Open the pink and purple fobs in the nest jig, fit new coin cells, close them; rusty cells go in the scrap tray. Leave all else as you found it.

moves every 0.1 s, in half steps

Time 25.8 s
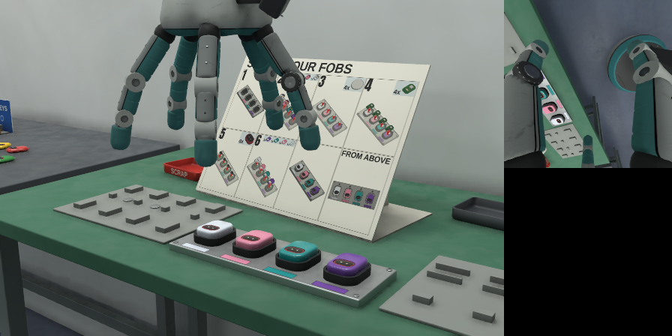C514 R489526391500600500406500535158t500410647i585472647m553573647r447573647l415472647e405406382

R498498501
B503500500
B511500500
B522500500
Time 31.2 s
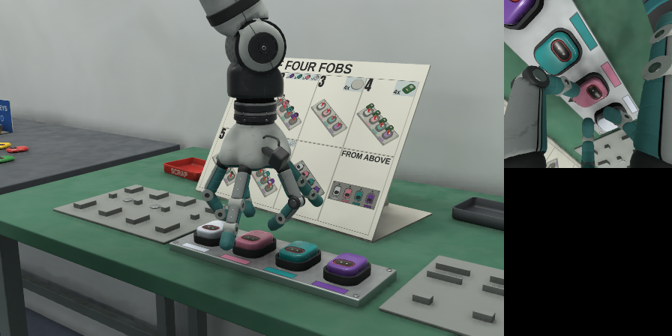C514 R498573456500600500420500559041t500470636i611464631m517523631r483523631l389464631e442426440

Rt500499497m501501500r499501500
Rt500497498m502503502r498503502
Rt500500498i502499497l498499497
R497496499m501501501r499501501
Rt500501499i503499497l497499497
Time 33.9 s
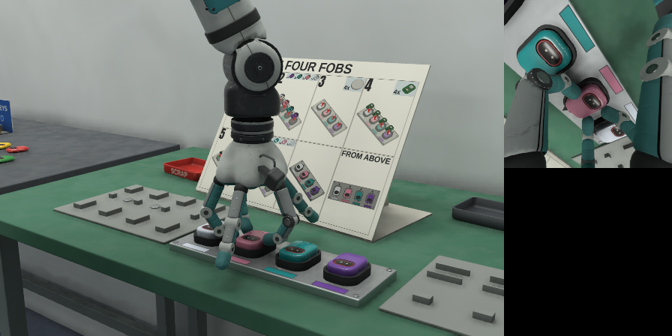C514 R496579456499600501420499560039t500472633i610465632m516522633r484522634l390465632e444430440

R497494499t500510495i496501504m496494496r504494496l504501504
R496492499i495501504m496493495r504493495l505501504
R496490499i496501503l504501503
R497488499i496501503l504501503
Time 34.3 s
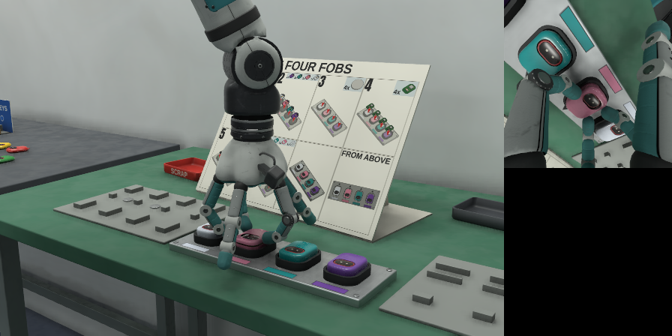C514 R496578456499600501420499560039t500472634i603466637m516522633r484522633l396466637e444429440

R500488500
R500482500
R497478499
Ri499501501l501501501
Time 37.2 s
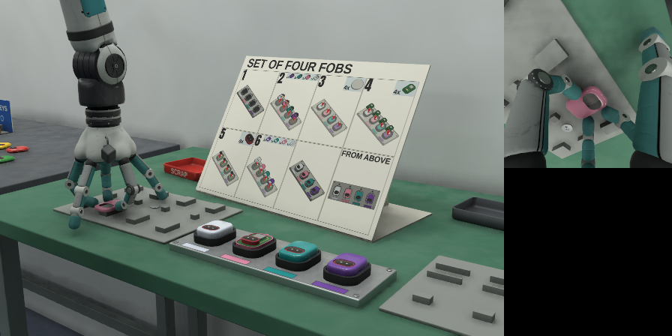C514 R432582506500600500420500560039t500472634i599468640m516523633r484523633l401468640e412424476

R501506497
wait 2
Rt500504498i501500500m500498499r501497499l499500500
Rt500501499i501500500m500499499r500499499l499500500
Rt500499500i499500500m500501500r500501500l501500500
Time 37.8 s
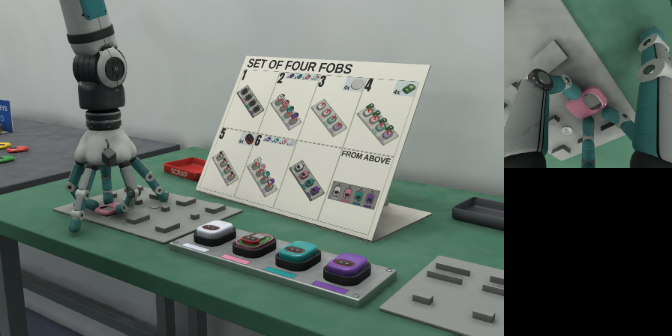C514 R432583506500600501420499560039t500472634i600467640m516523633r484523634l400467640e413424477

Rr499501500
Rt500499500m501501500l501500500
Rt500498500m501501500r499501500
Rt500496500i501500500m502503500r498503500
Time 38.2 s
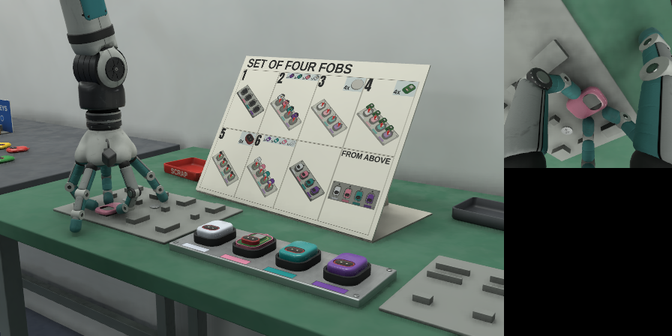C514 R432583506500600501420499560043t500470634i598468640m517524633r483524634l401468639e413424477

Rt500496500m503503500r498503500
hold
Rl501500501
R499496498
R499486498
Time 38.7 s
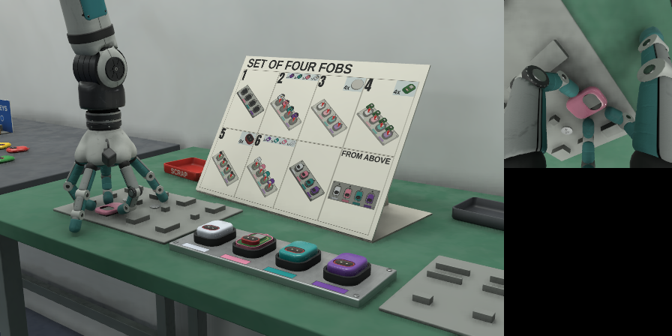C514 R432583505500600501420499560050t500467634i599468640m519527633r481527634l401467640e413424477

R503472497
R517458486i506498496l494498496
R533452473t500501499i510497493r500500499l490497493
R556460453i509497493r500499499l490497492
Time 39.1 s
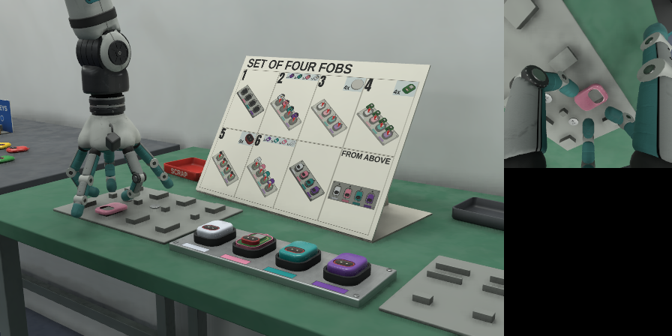C514 R434576504500600501420499560050t500467633i602467638m519527633r481527634l398467638e412418471

R576472440i506498495l493498494
R586486433i504499497
R588494432i504499496m500499499l494498494
R588498432i504499496l496499496
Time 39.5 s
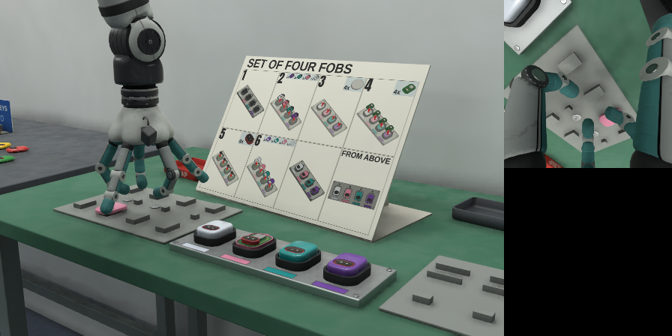C514 R451571491499600501420499560049t500468633i609464632m519527633r481526633l392465633e421417460

R586498433
R586498433l498499498
R585500431l498499498
R585500431500500500500l495499496
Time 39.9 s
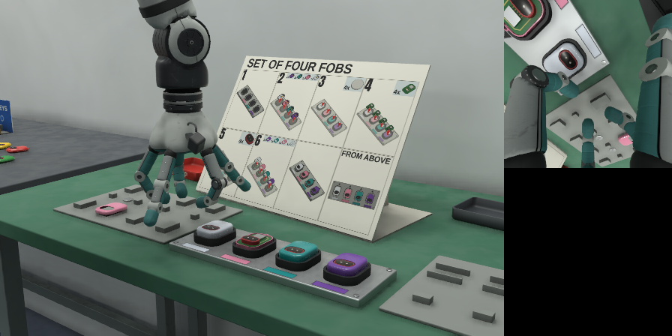C514 R470571477499600501420499560048t500468633i610465632m519526632r481526633l392465634e430419451

R586498433l496499496
R586498433
R585498431l496499496
R585498431l498499498
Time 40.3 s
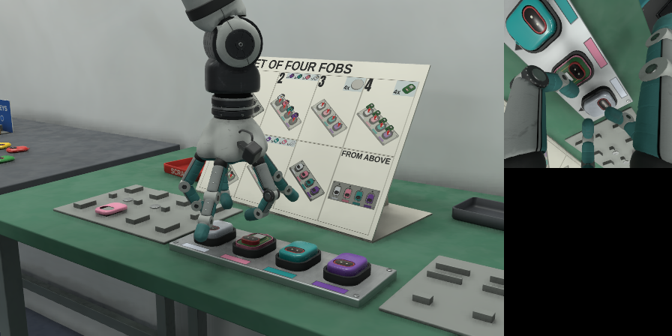C514 R489571462498600501420498560048t500468633i610465632m519526632r481526633l391465633e439424442

R586498433
R584498434
R584498434l496499496
R584498434500500500500
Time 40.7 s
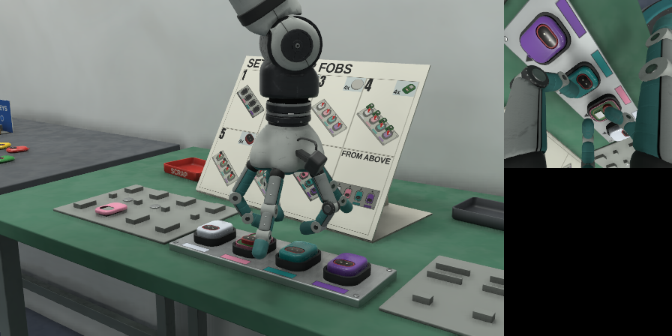C514 R508571448498600501420498560048t500468633i610465632m519526632r481526633l391465633e446431433

R579500437
R565506448l498499498
R548512460
R524516478
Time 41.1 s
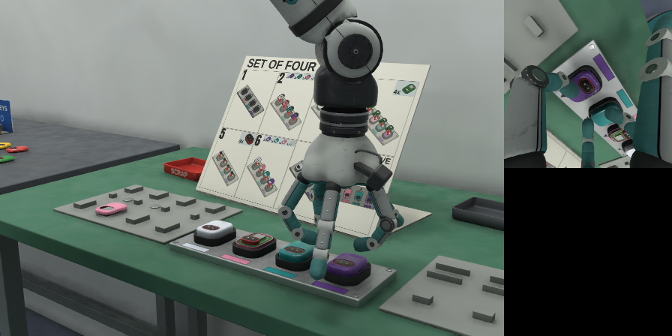C514 R525573434498600502420497560048t500468633i610465632m519526632r481526633l391465633e453440427

R508518491l496499496
R500510500
R500502500
hold
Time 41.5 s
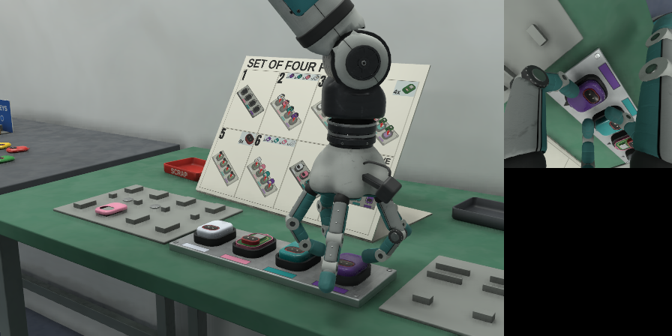C514 R527576433498600501420498560048t500468633i610465632m519526632r481526633l391465633e454443427

hold
R497506499
R497512499
R497512499
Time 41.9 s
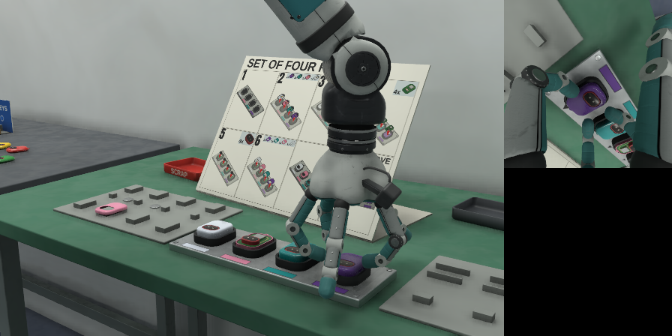C514 R527578433498600501420498560048t500468633i610465632m519526632r481526633l391465633e455444427

R498508501
hold
hold
hold
R497500499t500503500i503499497m497497500r502497500
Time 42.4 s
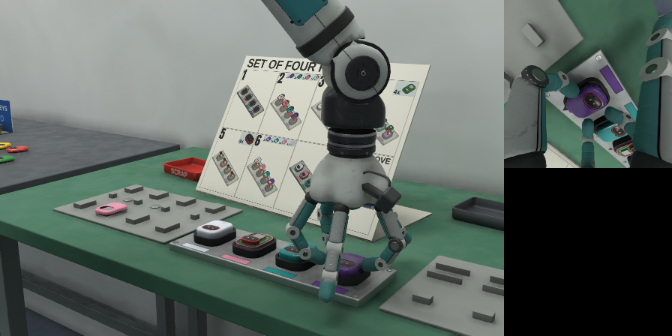C514 R527579433498600501420498560048t500468633i610465632m519526632r481526633l391465633e455445427

Rt500507500m495494500r504494500
Rt500509500m494492500r506492500
Rt500503501m497496500r503496500
Rt500503498m499498498r501498498
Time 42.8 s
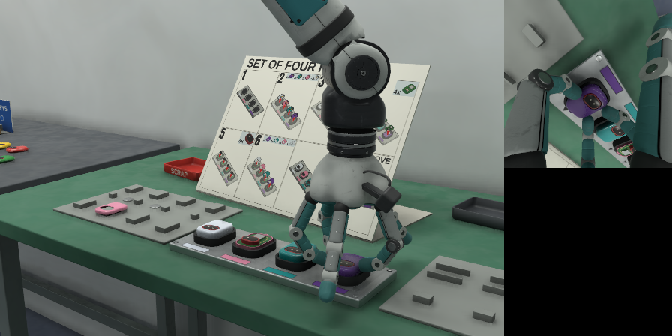C514 R527579433498600501420498560039t500472634i610464632m516522634r484522634l391465633e455445427

Rt500506496i501500499m497497496r503496496l498499498
Rt500509494i498501502m496495495r504495495l502500501
Ri495502504m496494496r504494496l505501504
Ri494502505l505502504
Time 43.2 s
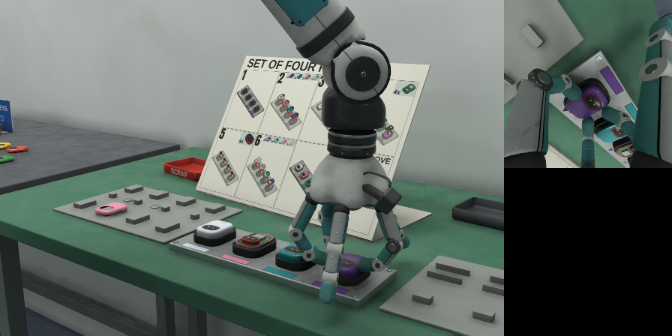C514 R527579433498600501420498560040t500472633i606466636m516523633r484523633l397466637e455445427

Ri494501504l503501503
Ri494501504l502501501
hold
R496496501i495502503l503501502
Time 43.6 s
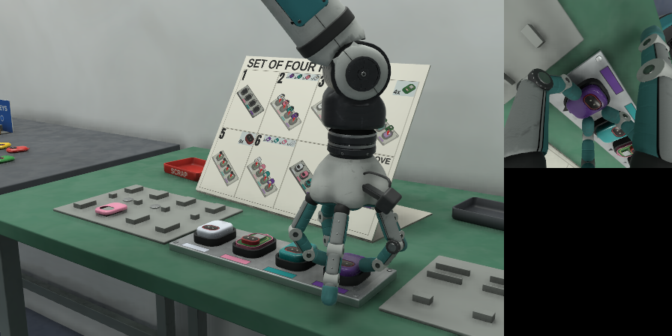C514 R527579433498600501420498560039t500472633i599467640m516523633r484523633l400467640e455445427

R496494501l505502503
R497492499i496502503r504494496l505502503
R497492499i496502502
R498490501l503501502
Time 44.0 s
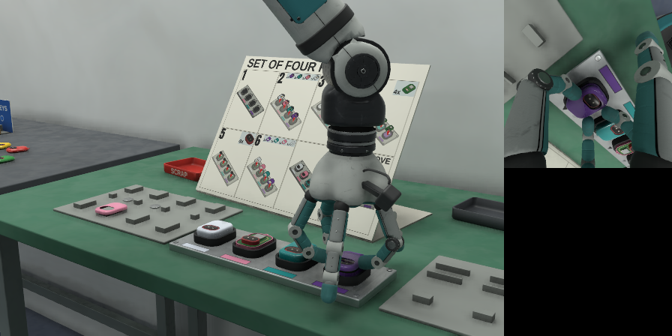C514 R527578433498600501420498560039t500473633i594470643m516522633r484523633l405469643e455444427

R498488501
R500484500i497500501l503501501
R499480498i496501501l501500500
R497480499
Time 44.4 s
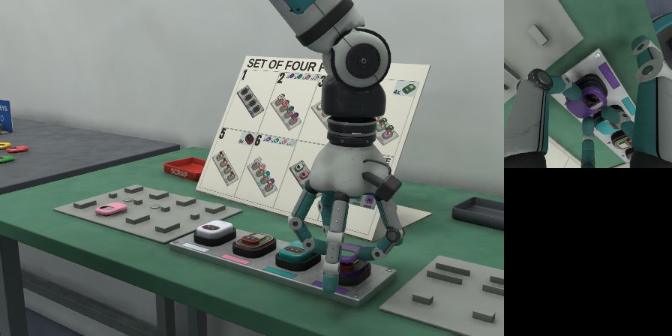C514 R527575433498600501420498560039t500473633i590471644m516523633r484523633l408470644e454442427

Rl503501501
hold
hold
R495490504t500507497m497495497r503495497
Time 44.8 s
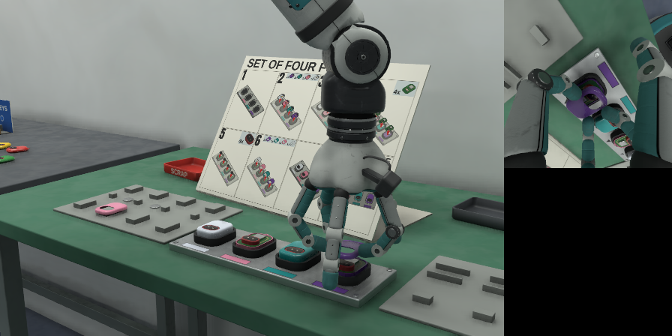C514 R527574433498600501420498560039t500473633i589471645m516523633r484523633l411471645e453442427

R486482509t500506497
R467484523m498496497r502496497
R447490538i501500500m498496498r502496498l499500500
R430494551t500505498i503499499r502497498l498499499
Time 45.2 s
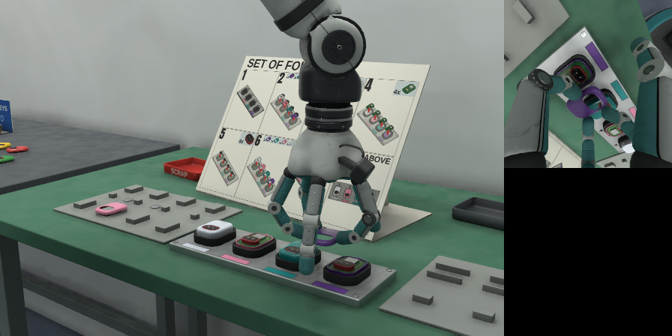C514 R518571440499600501420498560039t500473633i589471645m516523633r484523633l410471645e450436429

R421496561i504499499m499497498l496499498
R417498564501500502500t500504498i504498498l496499498
R415498563i504499498l496499498
R415498563i504499498r501496498l496499498
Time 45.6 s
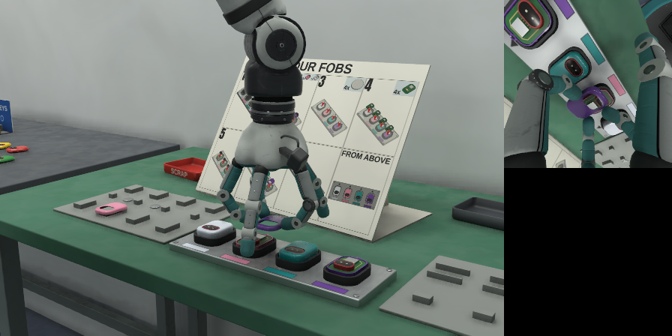C514 R501571454498600501420498560039t500473633i594469642m516523633r484523633l406470643e444428437

R417498562l496499498
R417498562501500502500i503499498l497499498
R415498563
R415500563i502499499l498499499
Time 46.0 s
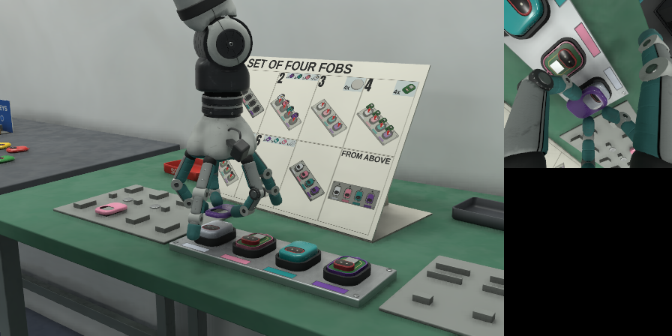C514 R483571467498600501420497560039t500473633i598469641m516523633r484523633l403469641e436422445

R417502562501500502500
R419508561
R422516558
R437528545
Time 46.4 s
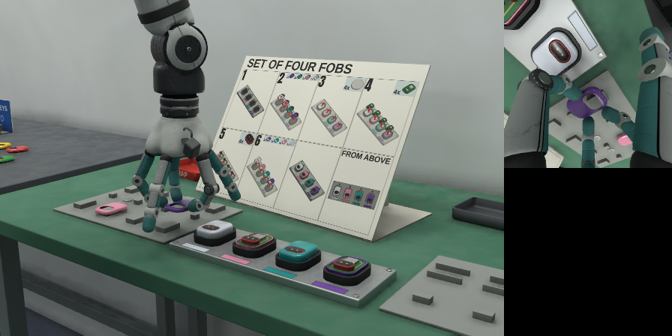C514 R467574479497600501420497560039t500473633i599468640m516523633r484523633l401468640e430420454

R455536531
R476534516
R491528505
R497520499
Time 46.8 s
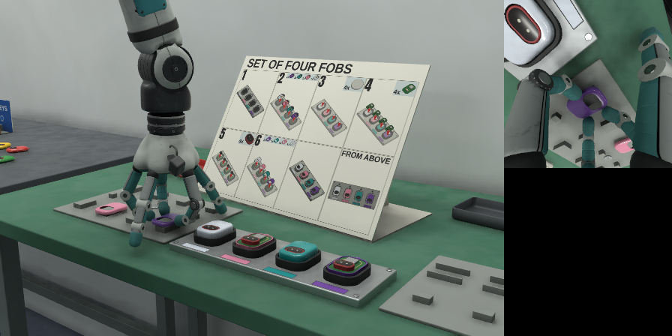C514 R461582484497600501420497560039t500473633i599468640m516523633r484523633l401468640e430425460

R499512498
R499506498
R499502498
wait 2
Rt500502499m499498499r500498499
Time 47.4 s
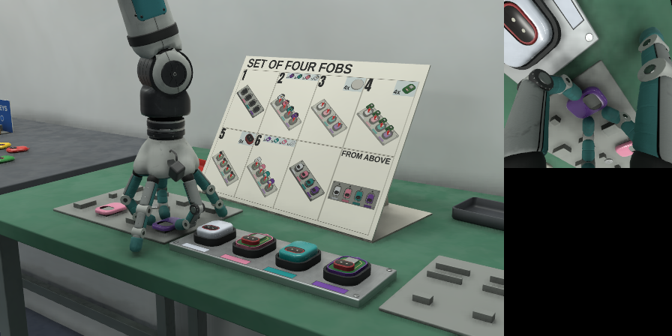C514 R461583484497600502420497560039t500473633i599468640m516523633r484523633l401468640e431426460

Rt500499500m500499500r500499500
Rm500501500r500501500
Rt500499500m501501500r499501500
Rt500499500m501502500r499502500
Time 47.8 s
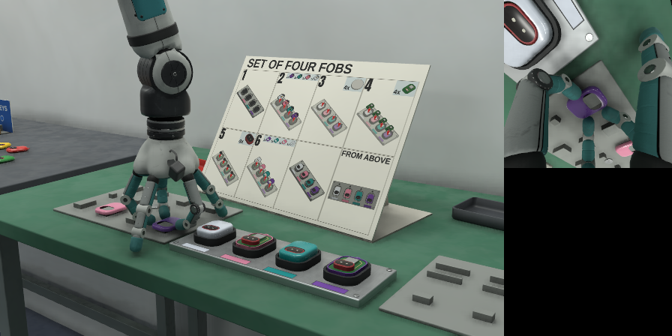C514 R461583484497600502420497560040t500472633i599468640m516523633r484523633l401468640e431426460

Rt500498500m502502500
Rt500496500m502503500r498503500
hold
Rm501501500
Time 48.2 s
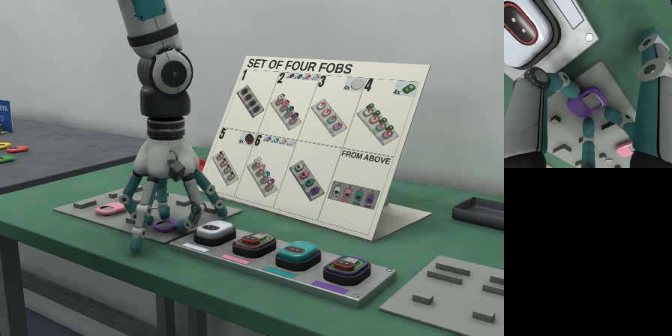C514 R461583484497600502420497560048t500468633i599468640m518526633r482526633l401468640e431426460

hold
R499498498
R499492498
R499486498
R497482499i502499499l498499499
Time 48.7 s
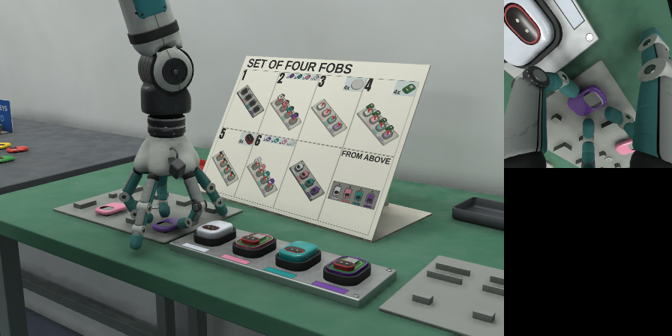C514 R461582484497600501420497560049t500468633i599468640m519526633r481527633l401468640e431425460

R497484499i508498494l492498494
R499490498i510497492r500499500l490497492
Ri509497493l491497493
Ri507498494l493498494
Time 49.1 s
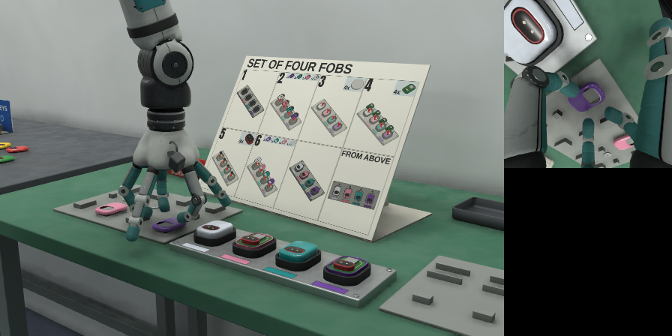C514 R461579484497600501420497560049t500468633i608465633m519526633r481526633l392465633e430424459

hold
R499492498t500503499i502499498m498497499r502497499l498499498
R501482497t500507499m496494499r504495499
R513472489500502500500t500509500m494492500r505492500
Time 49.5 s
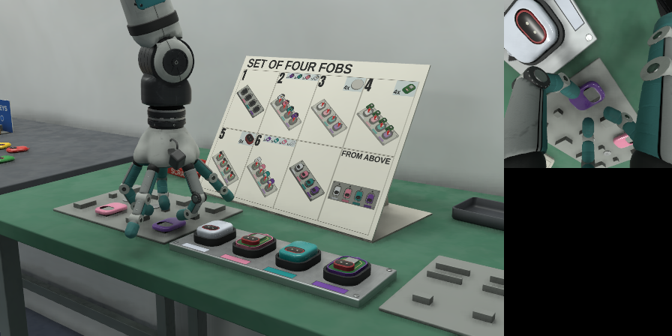C514 R461578484497600501420497560043t500471633i611464631m517524632r483524633l388464630e429422459

R532464475500504500500t500508500m494491500r506491500
R555468462499508498500t500506500m497496500r503496500
R572478450499512498500r501498499
R581490443497512499500t500504497i499500501m498497497r502497497l502501501
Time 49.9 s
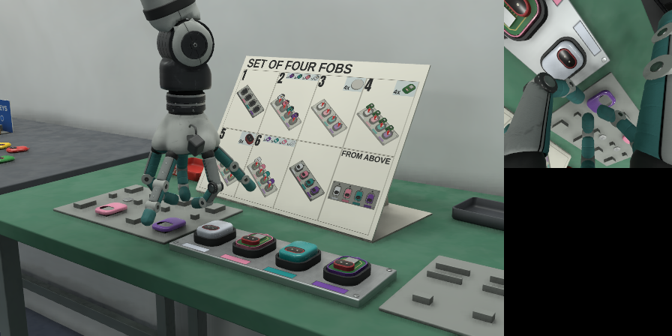C514 R470572478497600501423497564026t500479633i613463629m512517633r488517633l388463629e431420452

R584496440497512497500t500501500i500501500m499499500r501499500l500500499
R582498440499512496500t500501499i500501500m499499499r501499499l499500500
R578500442499512498500t500505497i498501502m497496497r503496497l501500501
R568506451499510498500t500500501i502499498m500500501r500500501l499500500
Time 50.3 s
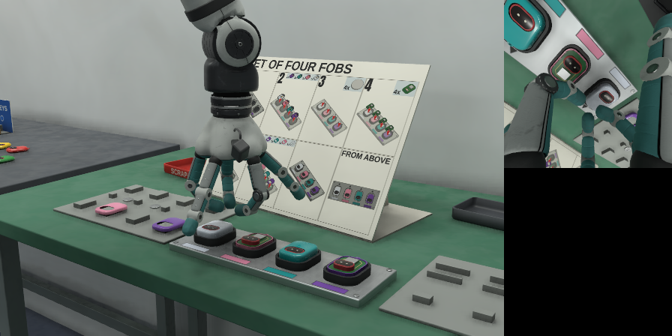C514 R488572465498600501429499571022t500481631i610465632m511516631r489515632l388464629e438424444

R551514463499508496500t500502499i501499499m499498499r502498499l502501502
R533518477499506496500t500498502i503499497m501501502r499501502l499500499
R513518489
R501514496i502499498
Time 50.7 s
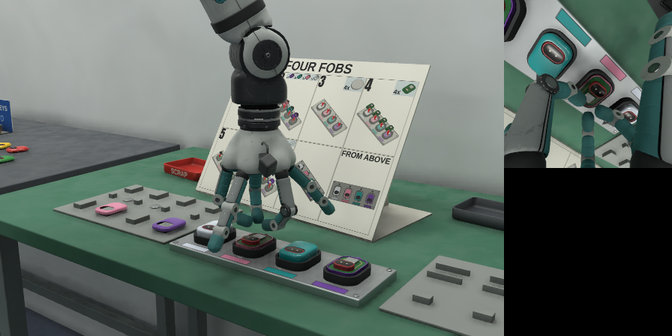C514 R499575458500600500433500574019t500483631i611464631m510514631r490514632l389464630e443429441

Rt500499501
hold
hold
R498506501
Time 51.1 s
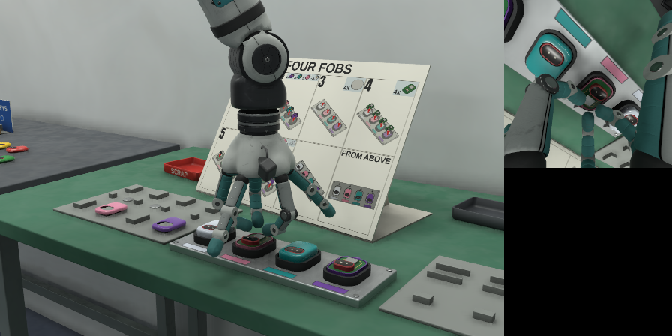C514 R499576458500600500433500574020t500481632i613463629m511515632r489515632l387464629e444430441

R498512501
R496512499
R497508499
R497504499
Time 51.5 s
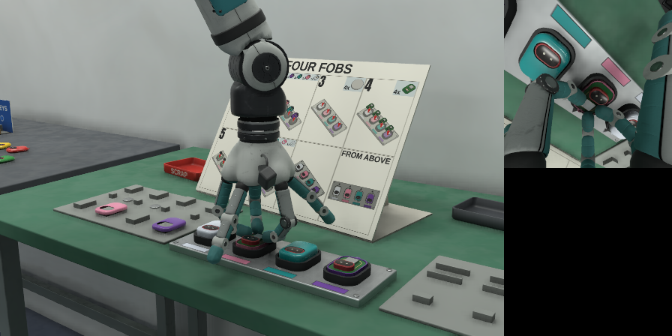C514 R499579458500600500433500574020t500482632i613463629m511515632r489515632l387464629e445431442

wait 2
Rt500503501m498498501r502498501
Rt500504501m497496501r502497501
R497498499t500505500m497496500r503496500
R497492499t500505500m497496500r503496500
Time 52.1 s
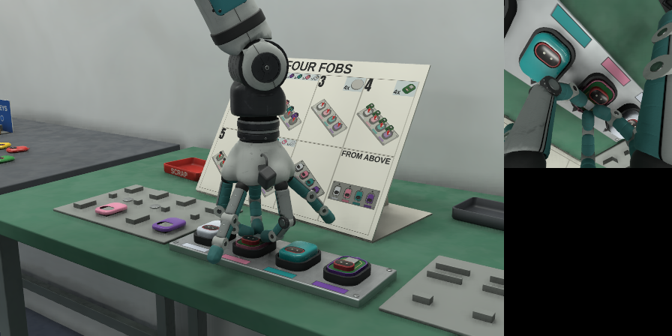C514 R499579458500600500433500574014t500485633i613463629m509512633r491512633l387464629e445431442

R497484499t500502498m499499498r500500499
R497476499t500503496i498501502m498497496r501498497l503501503
R497478499i494502505m498496496l506502505
R497486499t500504497i493502506r502497498
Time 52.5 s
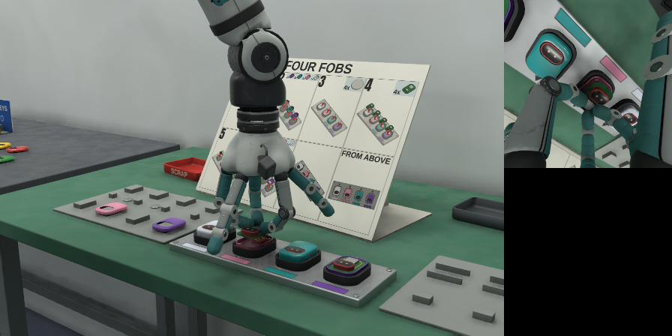C514 R499575458500600500433500574014t500485633i610464631m509512633r491512632l390464631e443429441

Ri494502505l506502505
Ri494502505r502498499l506502505
Ri494502505l506502504
Ri495502504l506502504
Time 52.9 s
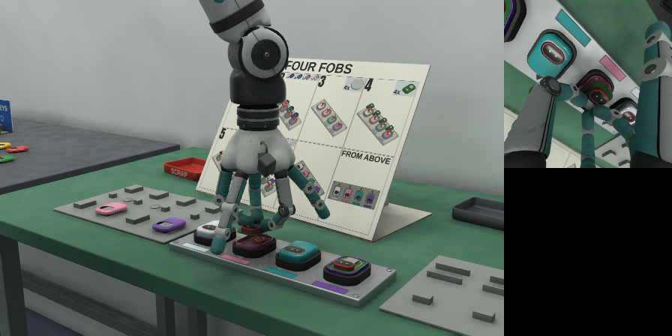C514 R499575458500600500433500574014t500485633i604466637m509512633r491512633l396467637e443429441

Ri498501501l507502504
R494492502
R490482507500498500500l505501503
R471480520500496500500i497501502l504501502
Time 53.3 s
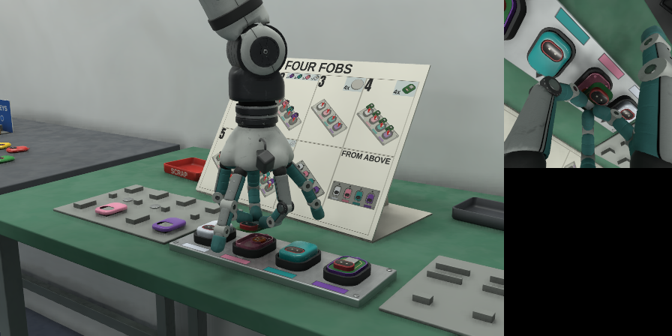C514 R498574459500600500433500574014t500485633i600468639m509512633r491512633l403469641e442427441

R448486535500494500500t500504498i495501503l503501502
R430490550500494500500
R416496558500492500500
R411498562500492500500
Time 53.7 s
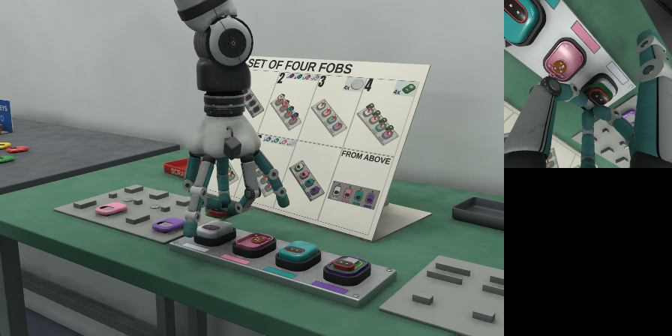C514 R484572469500600500429500570014t500485633i596469642m509512633r491512633l407470643e435422447

R411498562500492500500i498501501
R412498561503490501500
R413498563503490501500
R412502561501492502500
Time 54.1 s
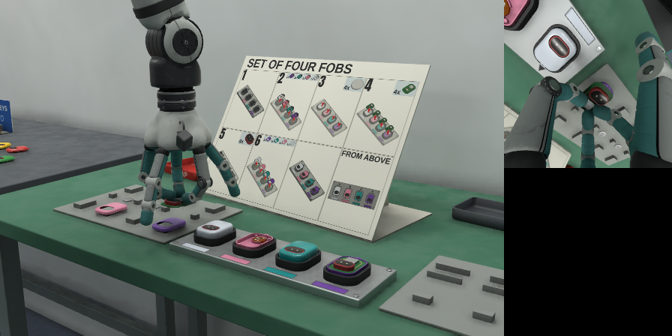C514 R465572483500600500424500565014t500485633i594469643m509512633r491512633l407470643e426418456

R416508560500492500500
R428520550501492502500
R443532539503494501500
R465534522
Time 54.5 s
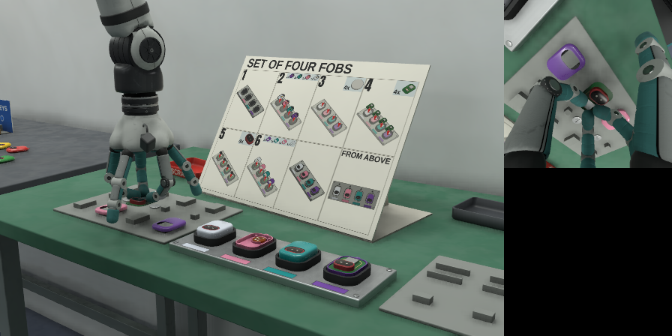C514 R449576494500600500421500561014t500485633i594469643m509512633r491512633l407470643e420420466

R486532509
R498522501
R499516498
hold
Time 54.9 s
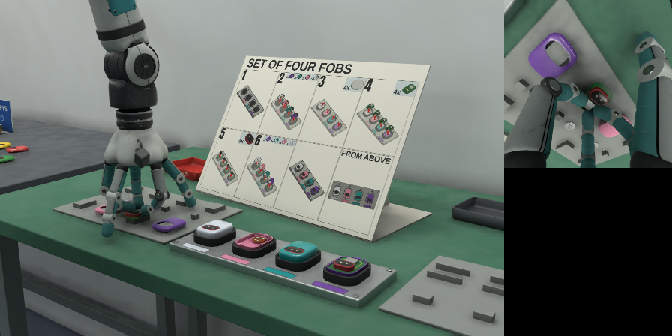C514 R447582496500600500421500561014t500486633i594469643m509512633r491512633l407470643e422424469

R499502498
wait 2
Rt500503498m498497498r502499499
Rt500501500m500499500r501500500
Rt500499500m500501500r500501500
Rm501501500r499501500
Rt500498500
